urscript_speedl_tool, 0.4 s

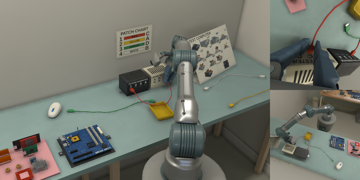R 208 1033 1642, -25 96 -14, -84 -29 -47, 16. Base. Camera 1909, 1 56 83, 100 -2 0

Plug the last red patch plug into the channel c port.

speedl(in_tool([0.006, -0.002, 0.000, 0.00, 0.00, 0.00]), a=5)
rq_move(255)
set_base([0.000, 0.000, 0.000])
